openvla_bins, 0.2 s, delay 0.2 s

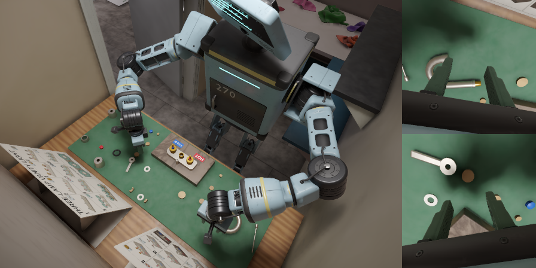R -282 57 1131, -7 57 82, -31 -79 53, 51. L 38 330 894, -8 58 81, -84 -48 26, 50. Base. Camera 1058, 7 -58 -81

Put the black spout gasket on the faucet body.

95 131 134 128 126 127 118 128 128 128 128 128 128 115 128 128 128
